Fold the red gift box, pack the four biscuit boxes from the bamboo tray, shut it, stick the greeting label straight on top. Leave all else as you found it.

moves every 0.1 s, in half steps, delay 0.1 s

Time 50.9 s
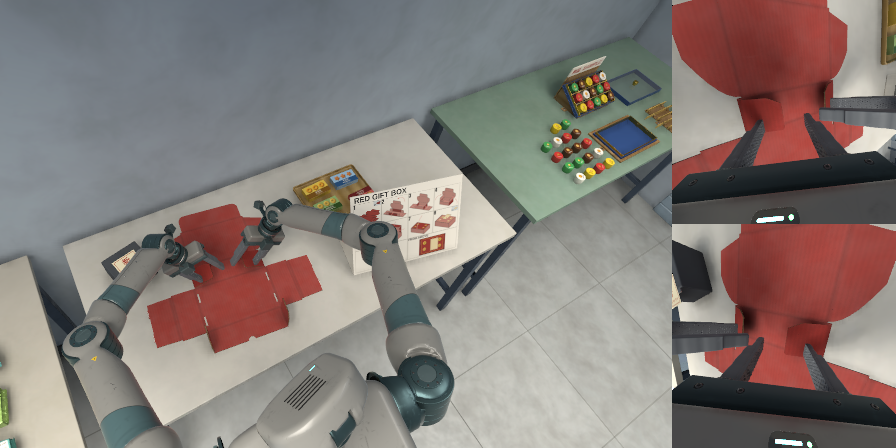C556 R465849438459589481581545537080e563759410 L439849426541589518581455537080e397768331

R570456519513500470500 L441456462487500530500e483444507
R565482485510500476500 L469484442488500525500e477466492
R559504445507500480500 L500506420490500519500e472486477
R570524432506500486500 L502522403492500515500e461496462
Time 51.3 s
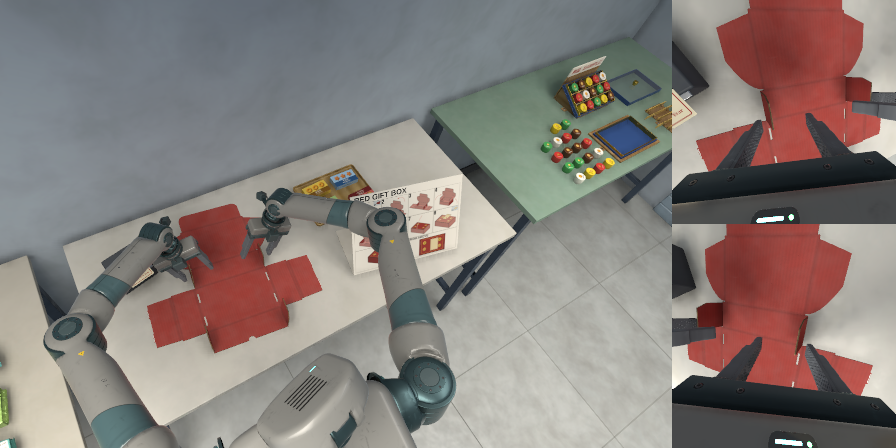C556 R475841441474596489587528540080e566748413 L431841420525596512588472539080e392758331

R590530447506500486500 L477528399493500513500e456502451
R608532476506500486500 L446532404493500513500e454502445
R614532493504500486500 L428534409492500511500e455504442
R617534503504500486500 L420536416492500511500e460506442
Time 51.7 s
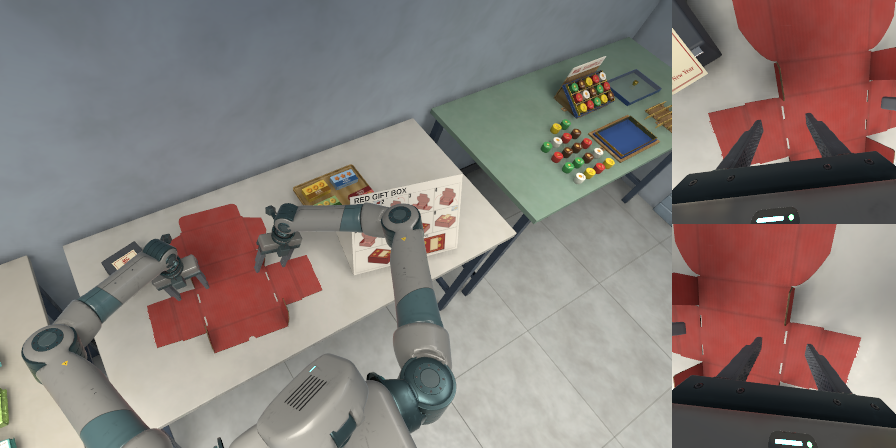C556 R489846432482598493589519541080e576745414 L428845404517598508590481540080e384757323

R616538505505500488500 L417538418493500513500e462506443
R614544509505500488500 L417544422495500512500e468508449
R604550512505500488500 L422550431495500512500
R572548511 L445548453
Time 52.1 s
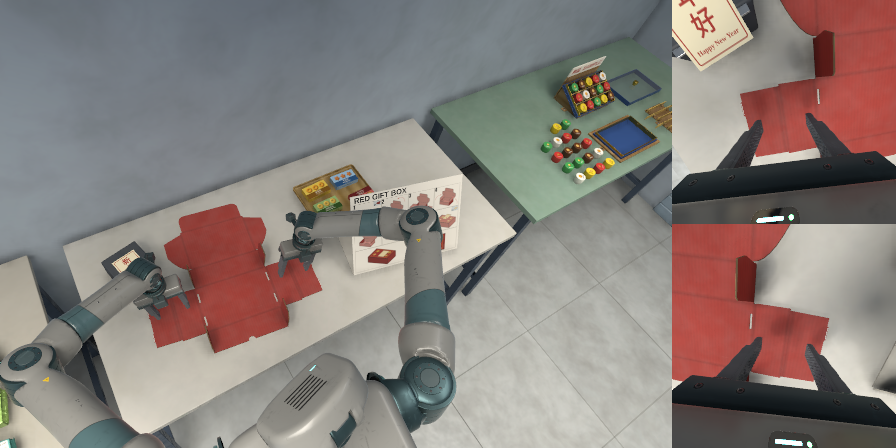C556 R511853434490599497591510541080e590746412 L412853389509599504591490541080e375757310

R538538507 L472540477
R510524501 L492524493
hold
hold
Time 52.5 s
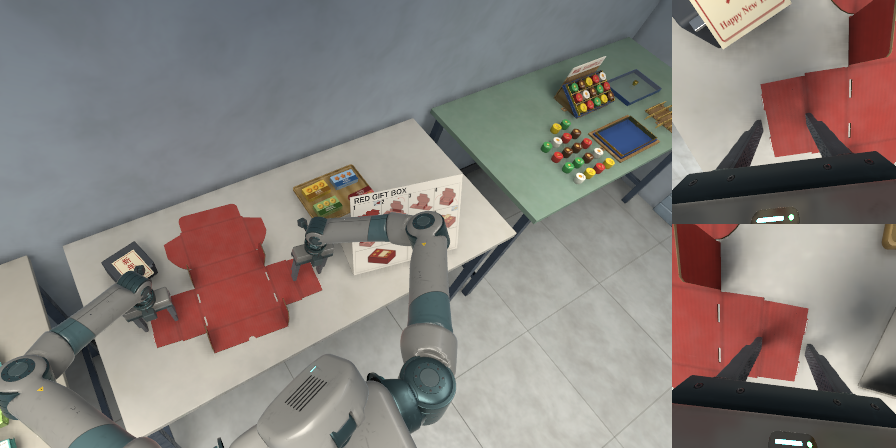C556 R518859435493600497591507541080e592748412 L407859384507600503591493541080e375760308

hold
R495502496 L510502501
R492502493 L516502505
R488502491 L522502506
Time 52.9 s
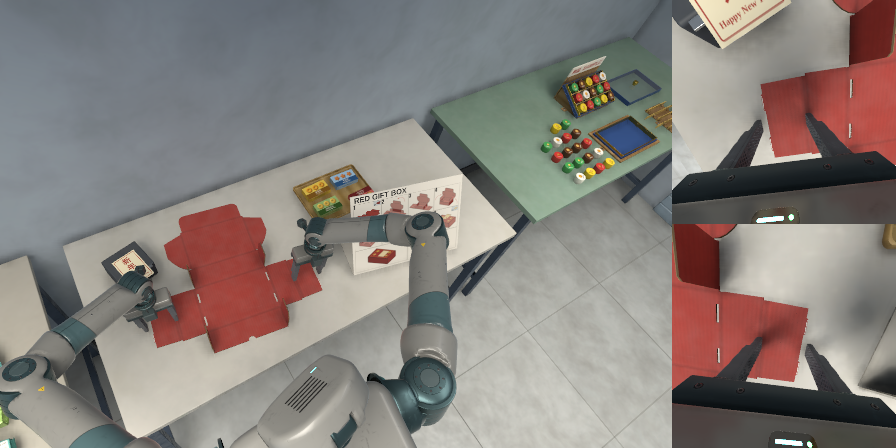C556 R518860435494600498591507541081e591748412 L407859384506600503591493541080e375760308

R483500489 L524502507
R483500489 L522500506
R485500490e481502503 L516500505
R490498494500500500500 L513498502500502500500
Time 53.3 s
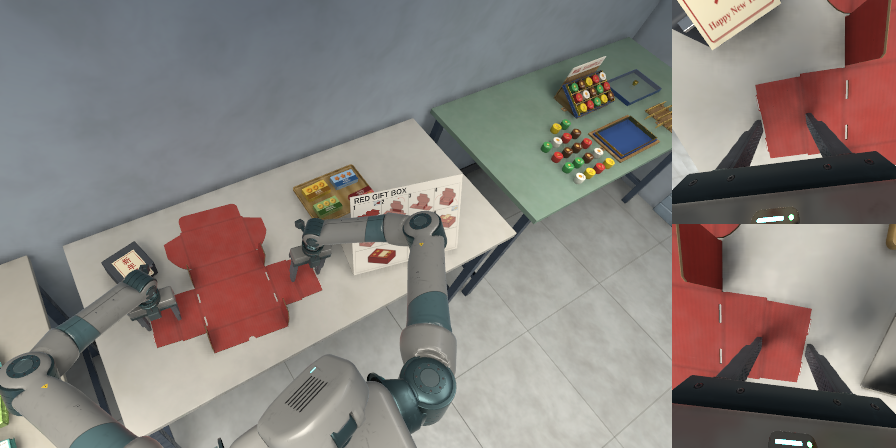C556 R516860434494600498591506541081e590748412 L409860385505600502591494541081e376760310

R492496493501500497500 L510498501498502501500
R492494493502500495500 L510496501497500506500
R492490493504500491500 L510492501496500509500
R492488493504500491500 L510488501497500511500
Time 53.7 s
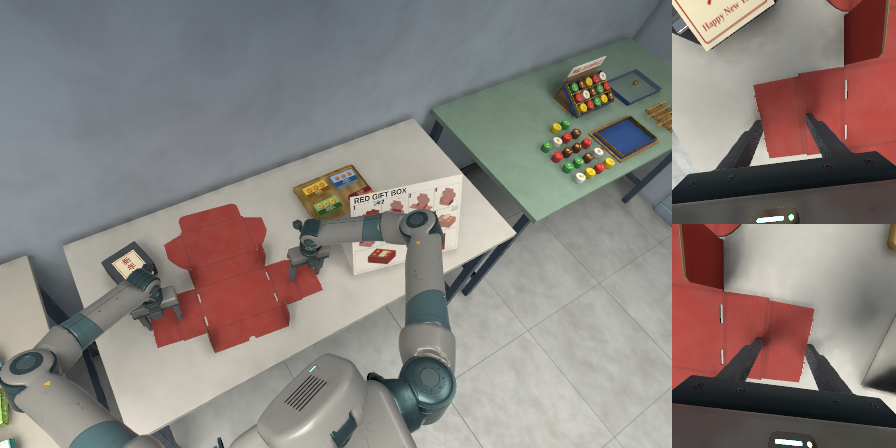C556 R516860434497600499591503541081e587747413 L410860386503600501591497541081e377760312

R492482493505500493500 L511482503498500508500
R487468493500500500500 L514468504500500500500
R484454491496500509500 L519454506504502491500
R475444488492500515500 L525444509508502485500
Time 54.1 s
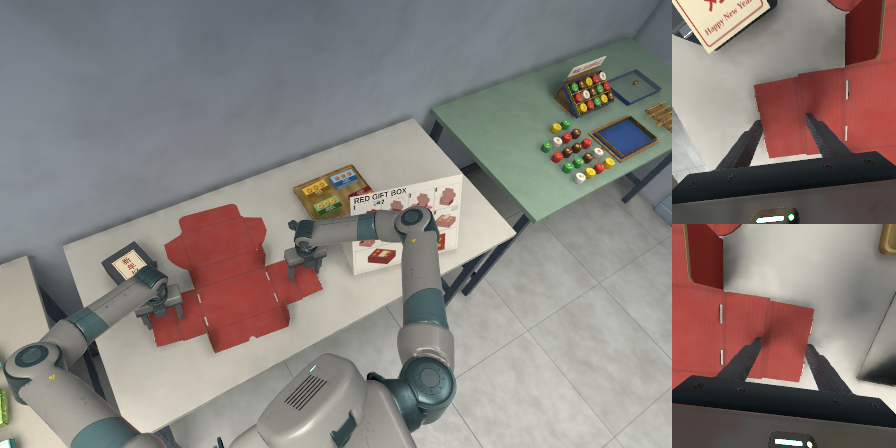C556 R516857434503600502591497541082e584745413 L410858386497600498591504542081e379758315

R470444482493498520500 L532442512510500481500
R463446481493500520500 L538446516509500479500e489482492
R459452479491500521500 L543452517509500479500
R454458477489500522500e509492500 L549460519509502479500
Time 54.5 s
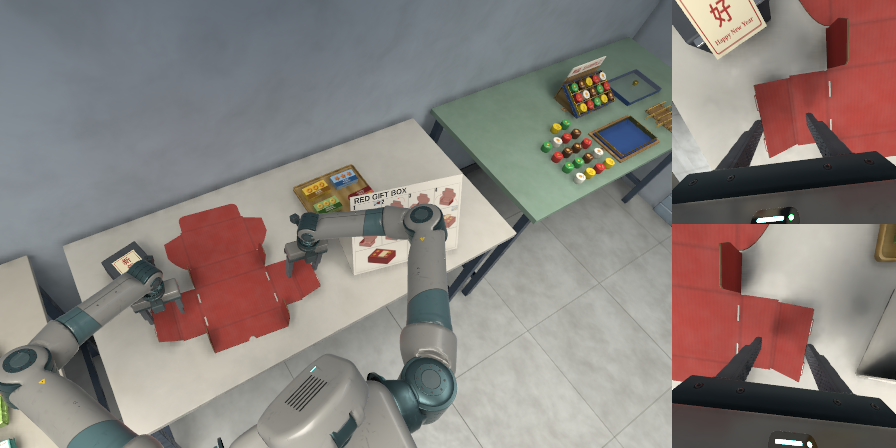C556 R513848433495600498591505541082e589742413 L413848387505600502591495541081e376755312

R451468476490500524500e506502499 L553466522510502476500
R442476472488500525500e504510498 L561476524512500475500
R439488471490500524500e501524497 L562488526512500475500
R454520477e490530499 L546520518508500485500
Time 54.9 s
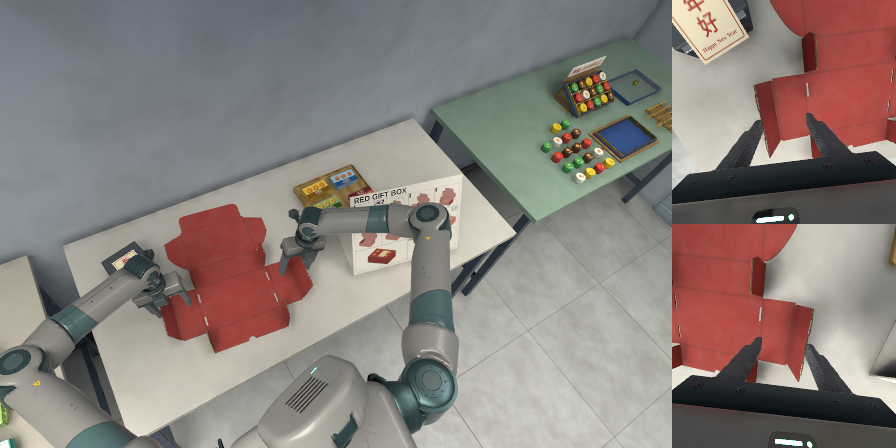C556 R506841429485599493590517540081e591740413 L420841390515599507590483541080e375753311

R475554488498500505500 L525554509502502495500
R494590497504500491500 L510590501494500510500
R502618499507498480500 L502618499490500519500
R499628498506498478500 L507628501489500517500
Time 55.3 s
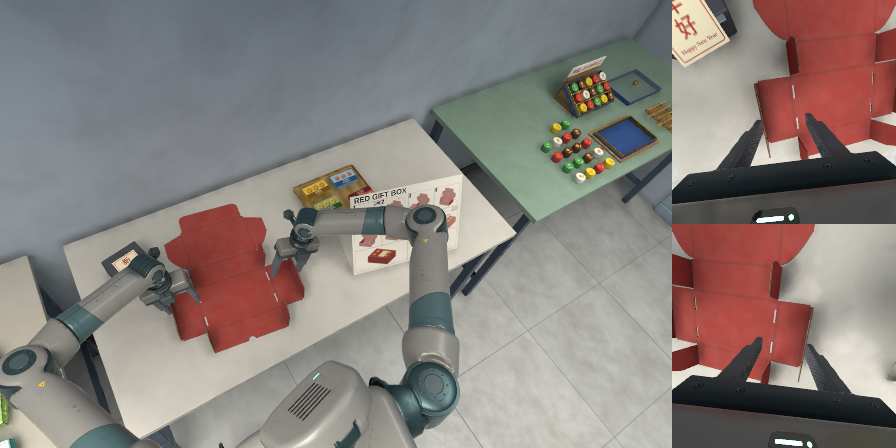C556 R500841427482598493590519540079e587741413 L425841392517598509589481540079e377754314

R486576503507500487500 L510588510495500512500
R488498495 L510502506
R492460481504500503500 L516462491504500500500
R488440482500500509500e511472503 L521442498505500493500
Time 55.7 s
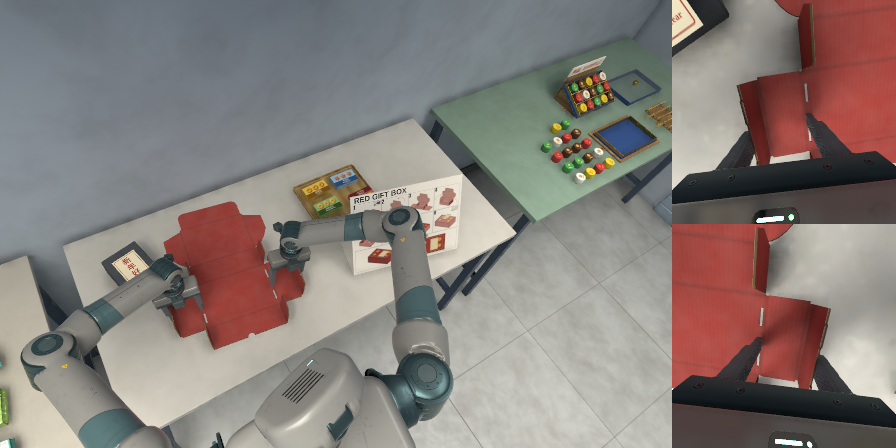C556 R500858428494600496591507541081e577748414 L425858394506600501591493541081e383761321

R477436487495500512500e511472503 L527438508505500488500
R466438487493500513500e508476502 L535438518507500487500
R457438483493500513500e499478503 L543438520507502487500
R446438477494498514500e490480503 L555438522507502487500
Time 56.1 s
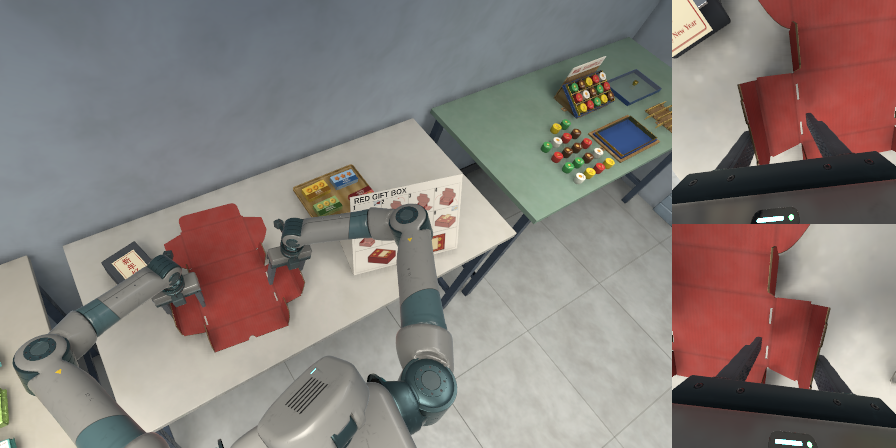C556 R498849425490599496591511541082e579743414 L428849394510599504590489541081e382757319

R436444471494498514500 L564444527506502486500
R430458467496500514500 L573458531507500487500e522490532
R427470466497500511500 L573472531
R445484473 L556484524503500494500
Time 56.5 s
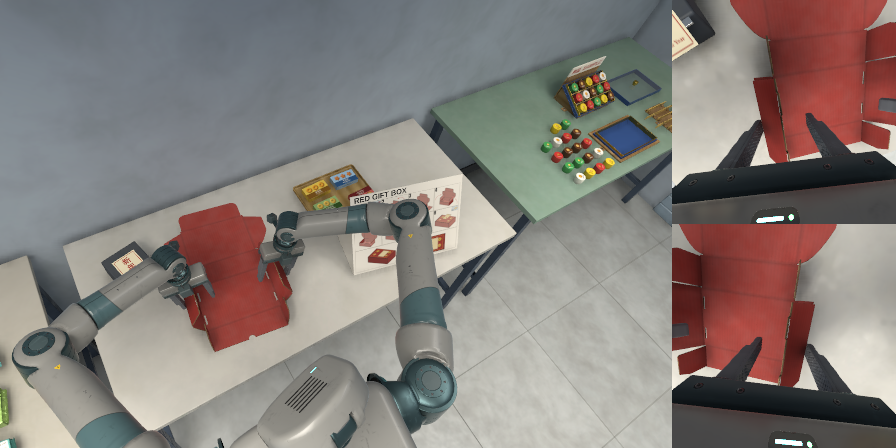C556 R488839421483598493590518540081e576739414 L439839399517598507590482541080e384754324

R469492485 L532494512
hold
hold
hold
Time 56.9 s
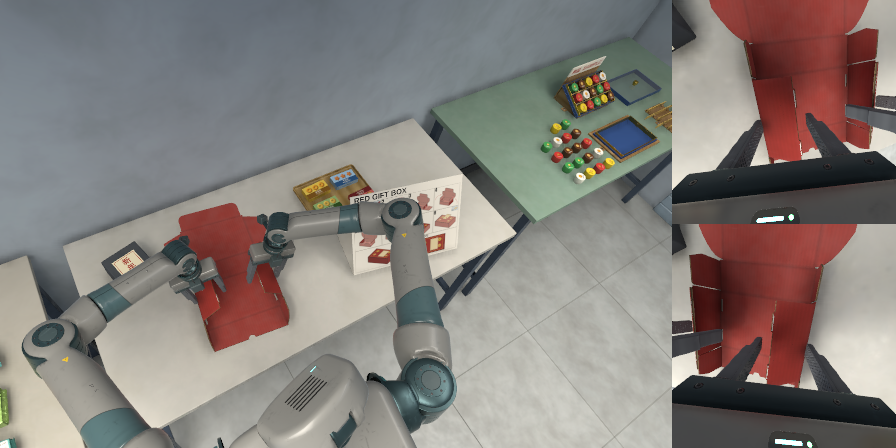C556 R482837419482598492589520540081e573740414 L444837401518598508589480540080e386754326

R499462503 L501462502
R499426507 L497426504
R503396510503500496500e502438504 L493394504499500503500e495468503
R509398504504498491500e494434501 L490396494496502509500e498434513
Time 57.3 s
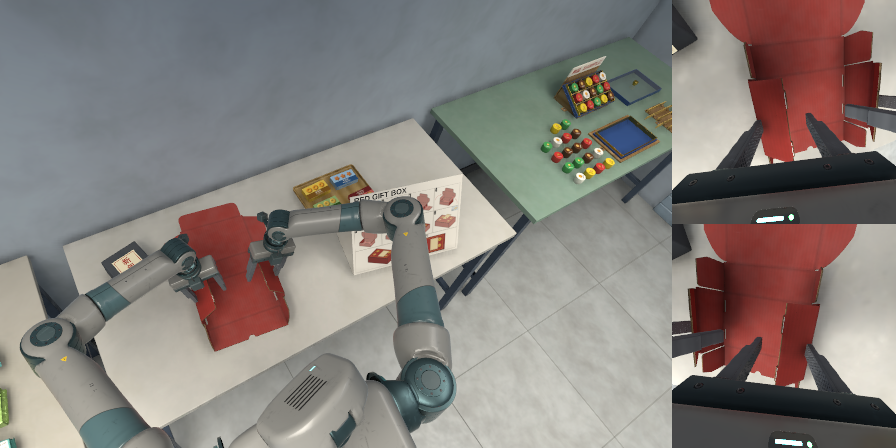C556 R482833419481598492589520540081e574737415 L444833402519598508589480540080e385751326

R502440495508484493500e487456500 L495428482497516511500
R488488486509470500500 L498464471499532510500
R478528480508458507500 L504496461501544506500
R472540478509454509500 L503506460501546506500
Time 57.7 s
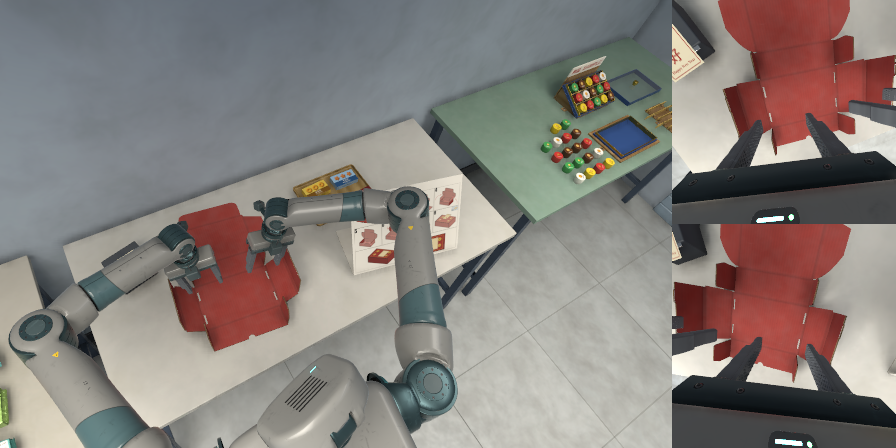C556 R482821419484599494586516548080e574729415 L443819400514599506593485534080e384742327

R472542477509454509500 L502508458503548505500
R471540475509454509500 L504508457500548504500
R471538475509454509500 L504506457502548504500
R471538475509454509500 L505506459500546504500
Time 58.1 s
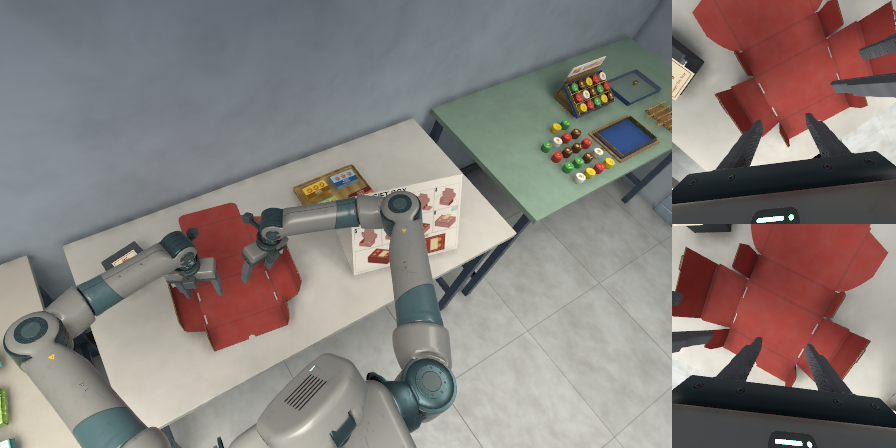C556 R476829415481598494567517572080e570736415 L443821392512599503599488503080e382743324

R469538476510454510500e476528497 L505506459503546505500
R469538476510454510500 L506508460501548506500
R467536477510454510500 L504510461503548505500e494494494
R466534475509454509500 L505514463500548504500e499500498
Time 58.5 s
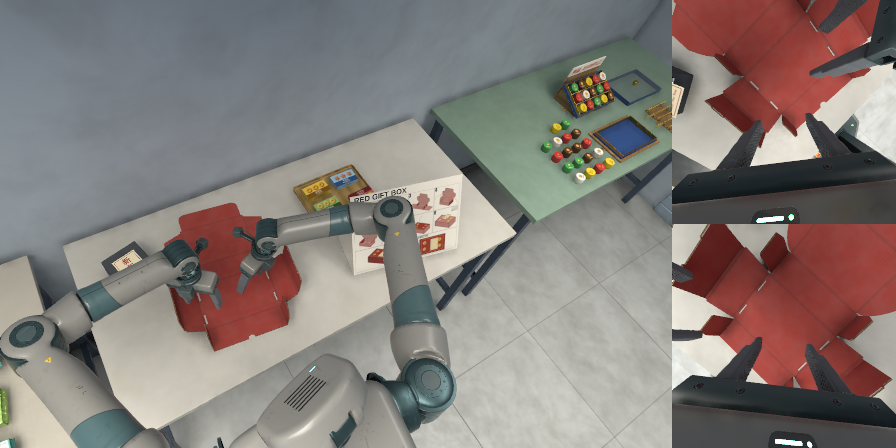C556 R472835412477597494547516587080e567739414 L444822386510600501597491479080e381743323

R467534477509454509500 L504518466500548504500e499502498
R466536475509454509500 L506520469500546504500e504510503
R469538476508454511500 L507524471503546505500e504508503
R469536476508454511500 L507526471503546505500
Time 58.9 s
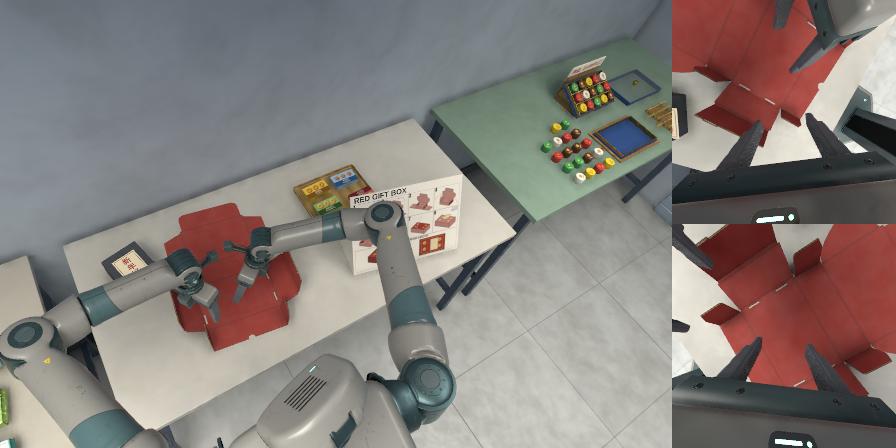C556 R466841408474596492520513597080e562744413 L444825381507600499587493452080e380743322

R469534476510454510500 L509526470503548505500
R467534477510454510500 L510526472503548505500
R465534478510454510500 L508526473503548505500
R465536478509454509500 L506530474503548505500
